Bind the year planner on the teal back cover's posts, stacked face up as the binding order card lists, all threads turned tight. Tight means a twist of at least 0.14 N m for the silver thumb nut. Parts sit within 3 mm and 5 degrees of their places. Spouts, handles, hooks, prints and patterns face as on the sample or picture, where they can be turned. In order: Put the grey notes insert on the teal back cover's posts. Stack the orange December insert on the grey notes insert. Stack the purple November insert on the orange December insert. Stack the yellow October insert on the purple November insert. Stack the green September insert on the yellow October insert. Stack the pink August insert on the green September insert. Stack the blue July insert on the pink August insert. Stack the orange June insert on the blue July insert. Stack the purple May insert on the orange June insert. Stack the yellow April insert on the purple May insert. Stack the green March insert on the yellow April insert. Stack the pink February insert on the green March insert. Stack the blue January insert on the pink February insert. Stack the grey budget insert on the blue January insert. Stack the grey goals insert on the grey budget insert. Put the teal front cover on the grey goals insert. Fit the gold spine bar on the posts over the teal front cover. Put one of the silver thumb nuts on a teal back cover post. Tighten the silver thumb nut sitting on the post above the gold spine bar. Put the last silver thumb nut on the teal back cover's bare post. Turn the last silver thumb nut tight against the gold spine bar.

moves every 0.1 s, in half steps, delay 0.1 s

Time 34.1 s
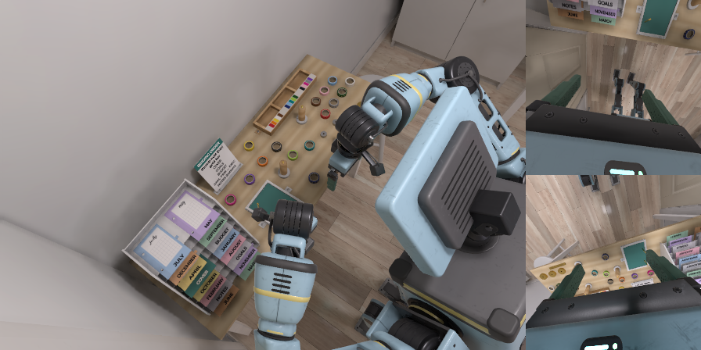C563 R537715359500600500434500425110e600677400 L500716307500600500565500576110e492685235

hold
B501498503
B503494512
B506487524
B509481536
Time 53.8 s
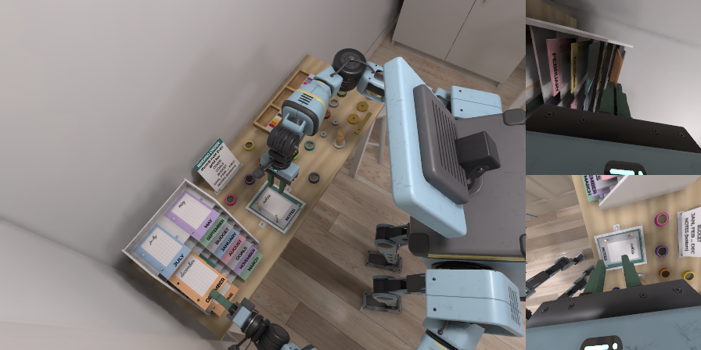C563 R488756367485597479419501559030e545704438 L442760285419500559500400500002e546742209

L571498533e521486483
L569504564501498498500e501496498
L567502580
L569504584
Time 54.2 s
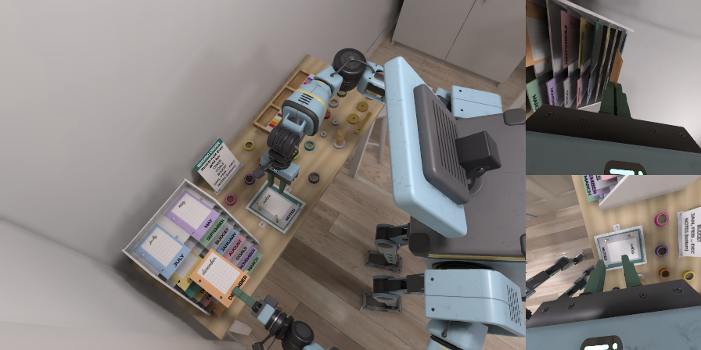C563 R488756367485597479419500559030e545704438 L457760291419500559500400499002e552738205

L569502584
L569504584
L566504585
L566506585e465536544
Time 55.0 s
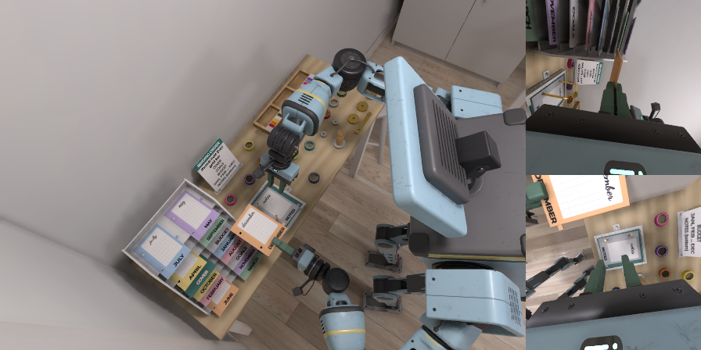C563 R488756367485597479419500559030e545704438 L485764328419499559500400499002e539752221

L530552588e482562585
L522558586e488556587
L515562581e496550583
L510560574
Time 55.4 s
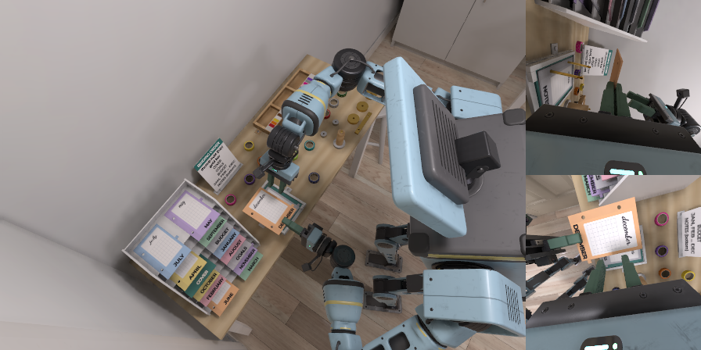C563 R488756367485597479419500559030e545704438 L492775348419499559501400499002e536766239

L508550557
L506532538
L502520520
L499512507
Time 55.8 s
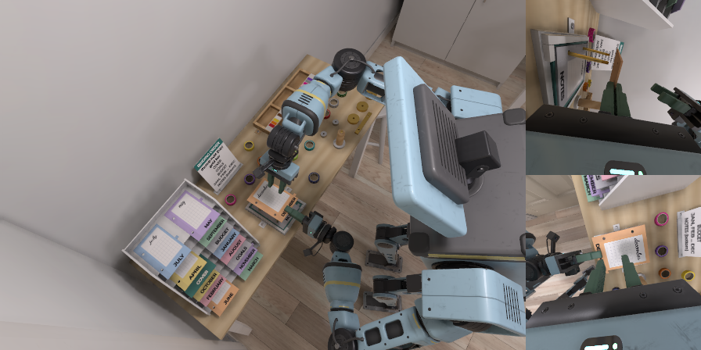C563 R488756367485597479419500559030e545704438 L494785360419499559501400499002e537774252

L500506500
hold
L498502499
hold
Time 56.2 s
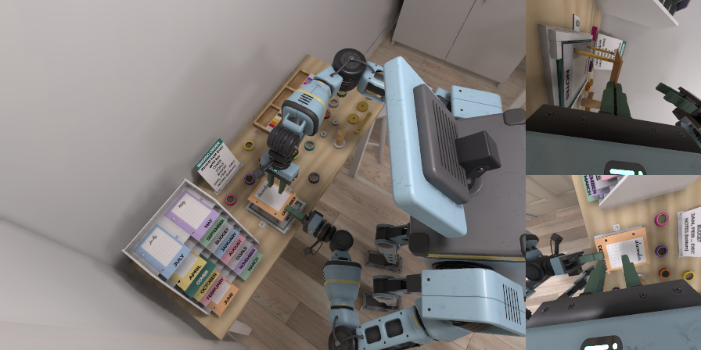C563 R488756367485597479419500559030e545704438 L494787361419499559501400500002e537775253

hold
L501500498
L504502495500502500500
L506506492500506500500
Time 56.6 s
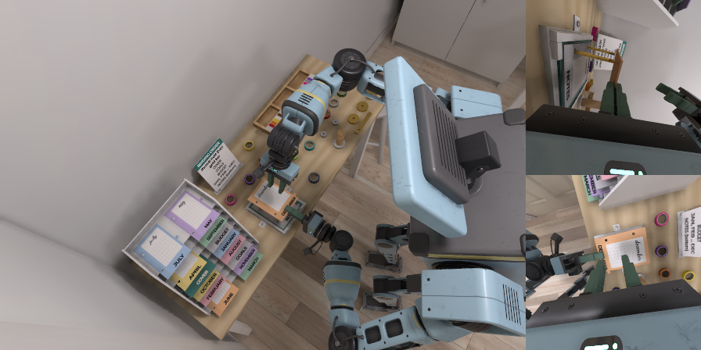C563 R488756367485597479419500559030e545704438 L494787361419499559500400500002e537775253

L505514497
L503522500
L502530501498500496500
L500536500495500493500e499502504
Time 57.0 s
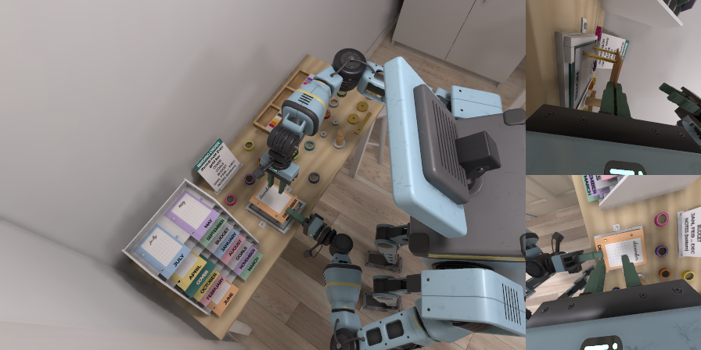C563 R488756367485597479419500559030e545704438 L495790360421499561500400500002e538775252

L499540502493502492500
L499542502493502492500
L502534501497500495500
L502524501498500496500
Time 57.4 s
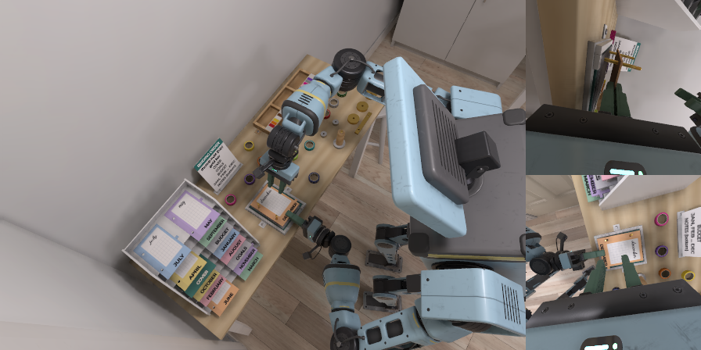C563 R488756367485597479419500559030e545704438 L495799360421507561495400504002e538776252

hold
hold
hold
L500500500500500500510
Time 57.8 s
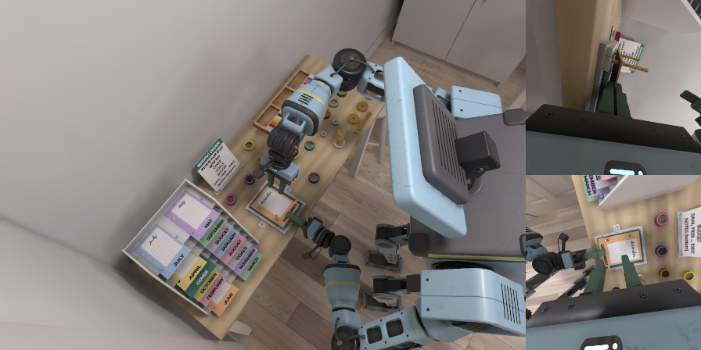C563 R488756367485597479419500559030e545704438 L495801360421508561493400505002e539777253

L500500500500500500507
hold
L500504500
L507502495
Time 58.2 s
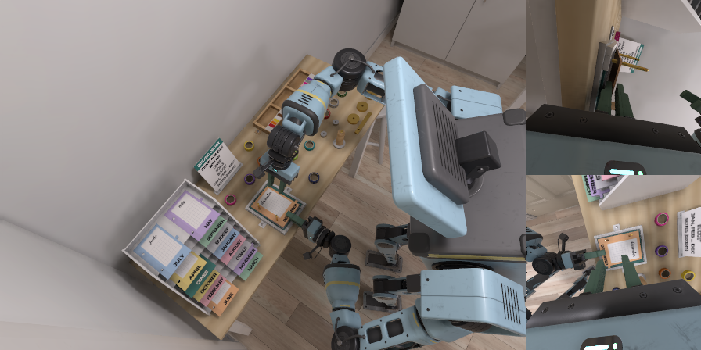C563 R488756367485597479419500559030e545704438 L495801360421508561494400505008e539777253

L516502487
L528502474
L539500460e514496460
L526498444e511486447
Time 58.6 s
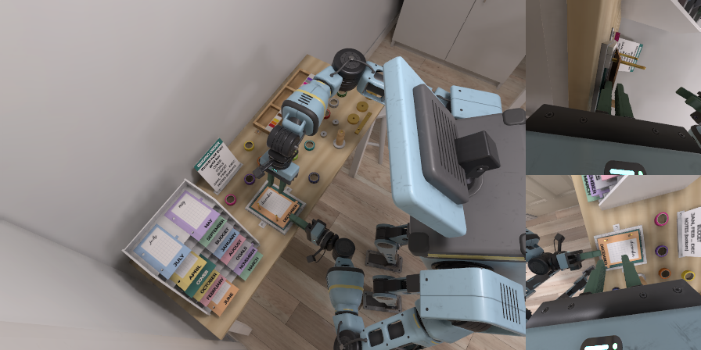C563 R488756367485597479419500559030e545704438 L499801357421508561494400505008e541777250

L492492435e506474441
L459488429503500502506e501466437
L439486422503498505500e498458438
L433484417503498505500
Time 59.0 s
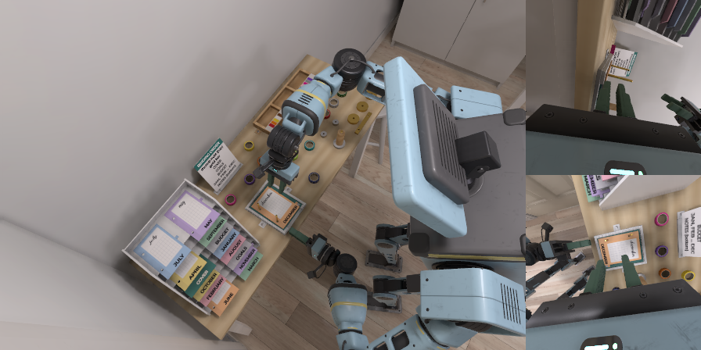C563 R488756367485597479419500559030e545704438 L496800342421507561494400504014e542772238

L431484416503498505500
L430486417503498505500
L427484418503498505500
L427486428502498504500e499462469
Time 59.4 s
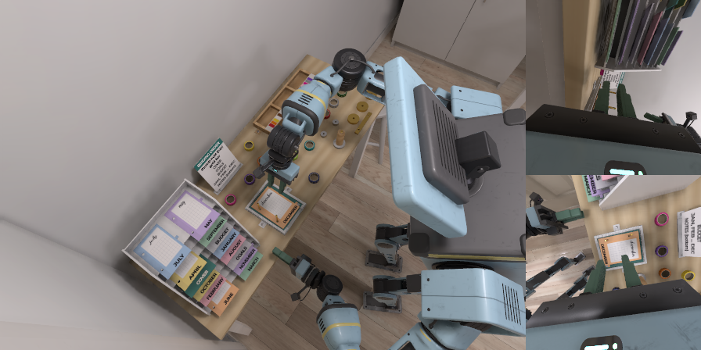C563 R488756367485597479419500559030e545704438 L481796324420502560498400501014e543763226

L425490441502498504500e491470483
L434492461
L453498479
L472498493
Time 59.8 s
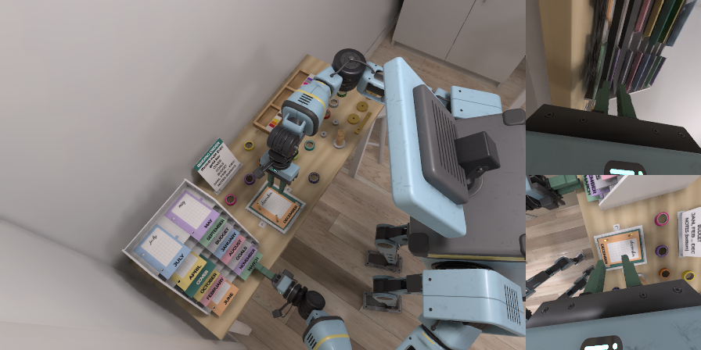C563 R488756367485597479419500559030e545704438 L466794312419500559500400500014e542757221

R500500500 L490500500
hold
hold
L500500500
L493502505
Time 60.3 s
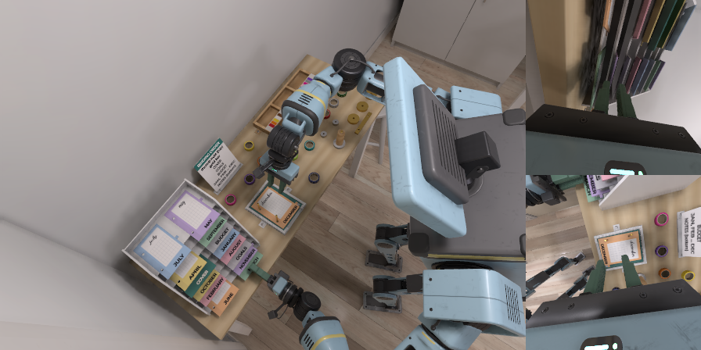C563 R488756367485597479419500559030e545704438 L464794312419500559500400500014e542757222

L480506515
L471508523
L470504525
L476502517
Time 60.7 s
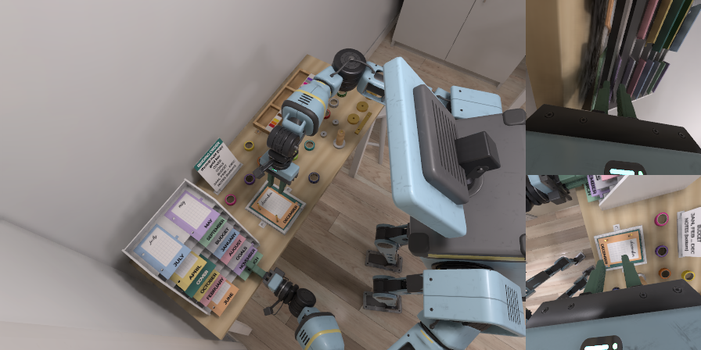C563 R488756367485597479419500559030e545704438 L459795315419500559500400500014e540758225

L489500507
hold
hold
L500500500500500500495
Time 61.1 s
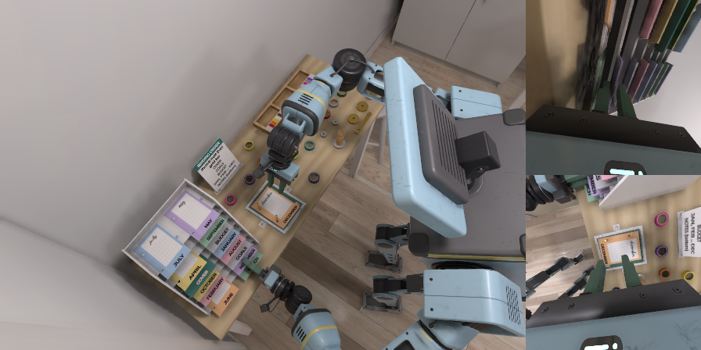C563 R488756367485597479419500559030e545704438 L457795317419500559500400500014e538759228

hold
hold
L500500500500500500497
hold
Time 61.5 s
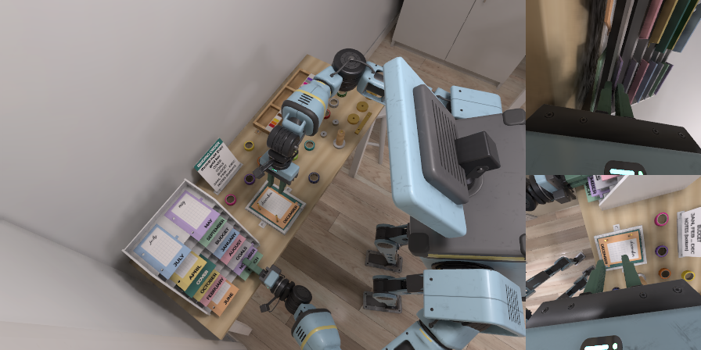C563 R488756367485597479419500559030e545704438 L457795317419500559500400500003e538759228

L500500500500500500497
hold
hold
L507500495500500500504
